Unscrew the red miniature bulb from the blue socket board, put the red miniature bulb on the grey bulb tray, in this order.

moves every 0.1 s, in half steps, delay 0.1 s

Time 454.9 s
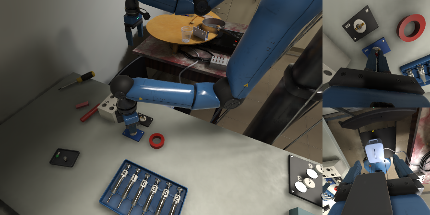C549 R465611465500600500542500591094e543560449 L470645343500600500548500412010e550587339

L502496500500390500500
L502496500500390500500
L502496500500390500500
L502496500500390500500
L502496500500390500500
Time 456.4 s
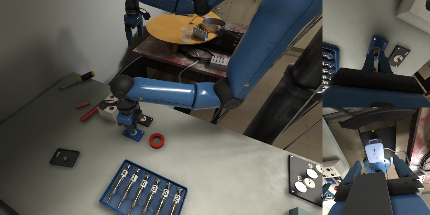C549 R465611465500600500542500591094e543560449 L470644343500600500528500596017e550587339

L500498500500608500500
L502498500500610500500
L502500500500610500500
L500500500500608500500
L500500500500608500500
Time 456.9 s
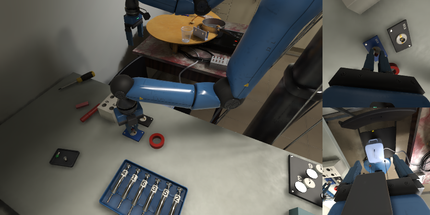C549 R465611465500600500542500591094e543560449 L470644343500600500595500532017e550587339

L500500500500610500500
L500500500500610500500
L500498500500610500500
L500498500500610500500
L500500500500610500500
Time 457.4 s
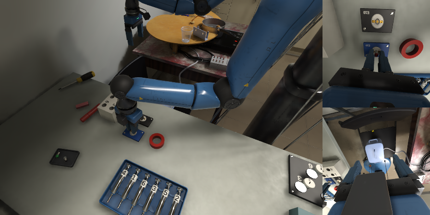C549 R465611465500600500542500591094e543560449 L470644343500600500575500434017e550587339

L500500500500610500500
L500498500500608500500
L502498500500608500500
L502500500500610500500
L500500500500610500500
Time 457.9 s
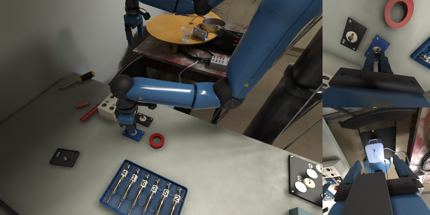C549 R465611465500600500542500591094e543560449 L470644343500600500481500402017e550587339

L500500500500610500500
L500500498500610500500
L500500498500610500500
L500498500500608500500
L502498500500608500500
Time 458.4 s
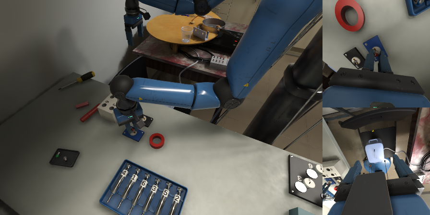C549 R465611465500600500542500591094e543560449 L470644343500600500405500468017e549587339

L502500500500610502500
L500500500500610500500
L500498500500610500500
L500498500500610500494
L500500500500610500500
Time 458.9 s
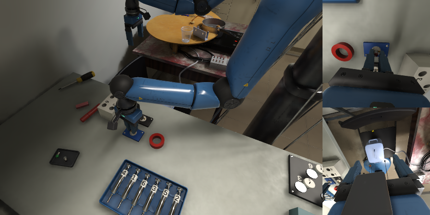C549 R465611465500600500542500591094e543560449 L470644343500600500425500566017e549587339

L500500500500602500500
L500500500500562500500
L502500500500520500500
L502500500500504500497
hold
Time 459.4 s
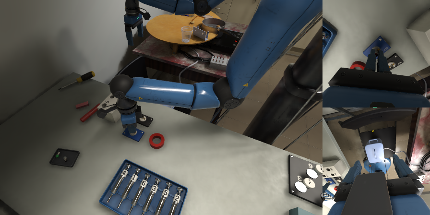C549 R465611465500600500542500591094e543560449 L470644343500600500484500599011e549587339

L500500500500500500497
hold
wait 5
L502500500500452500500
L502500500500406500500
L502500500500392500500
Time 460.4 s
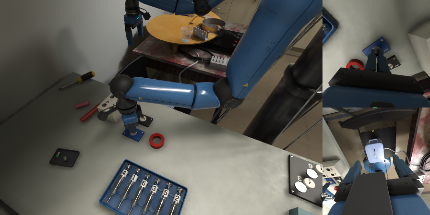C549 R465611465500600500542500591094e543560449 L470644343500600500461500592010e549587339

L502500500500390500500
L500500500500390500500
L500500500500390500500
L502500500500392500500
L502500500500392500500
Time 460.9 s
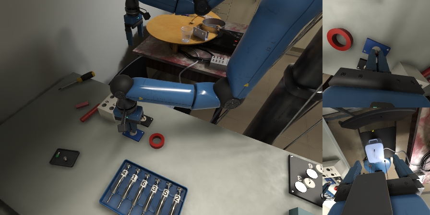C549 R465611465500600500542500591094e543560449 L470644343500600500401500513010e550587339

L502500500500390500500
L502500500500390500500
L502500500500390498500
L502502500500390498500
L502502500500390500500
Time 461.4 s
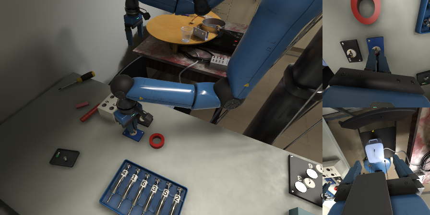C549 R465611465500600500542500591094e543560449 L470644343500600500440500420010e550587339

L502502500500392500500
L502502500500392498500
L502502500500390498500
L502502500500390500500
L502500500500390500500
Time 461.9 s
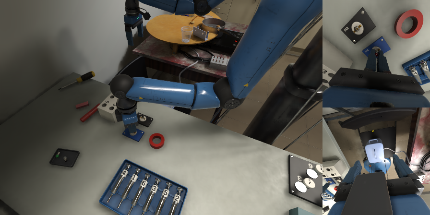C549 R465611465500600500542500591094e543560449 L470644343500600500539500408010e550587339

L502502500500390500500
L502502500502390500500
L502502500502392500500
L502502500500392498500
L502502500500390498500
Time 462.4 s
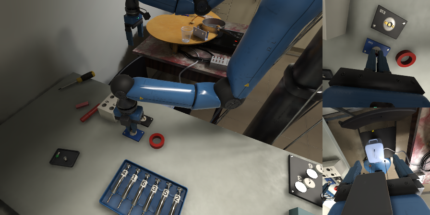C549 R465611465500600500542500591094e543560449 L470644343500600500599500487010e550587339

L502502500500390500500
L502502500500390500500
L502502500500390500500
L502502500500390500500
L502502500500398500507
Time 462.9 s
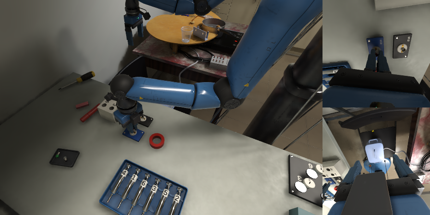C549 R465611465500600500542500591094e543560449 L470644343500600500561500580010e550587339

L502502500500438498500
L502502500500478498500
L500500500
L498498500500508500500
L500498500500548500500
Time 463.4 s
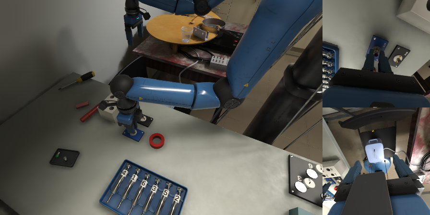C549 R465611465500600500542500591094e543560449 L470644343500600500526500596017e550587339

L500500500500588500500
L500500500500606500500
L500498500500610500500
L500498500500610500500
L500500500502610500500
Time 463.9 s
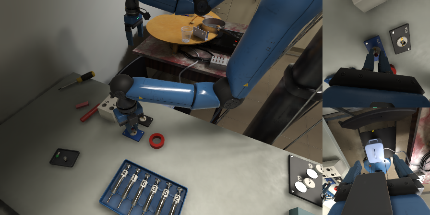C549 R465611465500600500542500591094e543560449 L470644343500600500591500542017e549587339

L500500500502610500500
L502500498500610500500
L502500500500610500500
L500500500500610500500
L500498500500608500500
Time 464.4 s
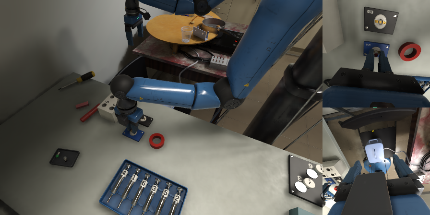C549 R465611465500600500542500591094e543560449 L470644343500600500582500442017e550587339

L500498500500608500500
L500500500500610500500
L500500500500610500500
L500500500500610500500
L500500500500610500500
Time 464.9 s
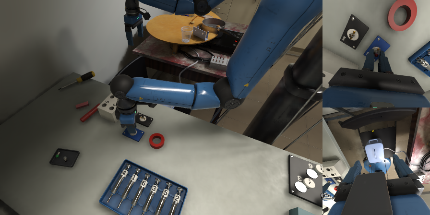C549 R465611465500600500542500591094e543560449 L470644343500600500491500400017e550587339

L500500500500608500500
L500498500500608500500
L500498500500610500500
L500500500500610500500
L502500500500610500500
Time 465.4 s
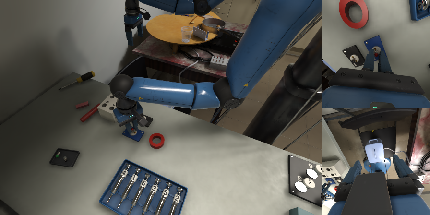C549 R465611465500600500542500591094e543560449 L470644343500600500409500458017e549587339

L502500500500610500500
L500500500500610500500
L500500498500608500500
L500498498500610500500
L502498500500610500494
